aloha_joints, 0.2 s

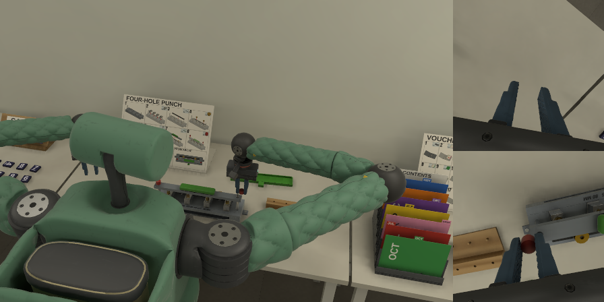R joints 91 51 -100 121 -95 82 -109, 652 -184 152, 0 0 -100, 0 100 0, 19. L joints 101 74 -109 125 87 -81 70, 602 398 172, 0 0 -100, -34 94 0, 28. Torso joints 671. Base. Camera -670 -395 1296, 79 16 -59, 21 -98 2
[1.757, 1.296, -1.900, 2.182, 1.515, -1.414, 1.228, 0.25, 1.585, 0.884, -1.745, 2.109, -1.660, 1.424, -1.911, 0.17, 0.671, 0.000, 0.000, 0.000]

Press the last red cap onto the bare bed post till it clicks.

[1.784, 1.295, -1.917, 2.185, 1.525, -1.417, 1.229, 0.25, 1.585, 0.851, -1.746, 2.084, -1.658, 1.415, -1.902, 0.00, 0.666, 0.000, 0.000, 0.000]
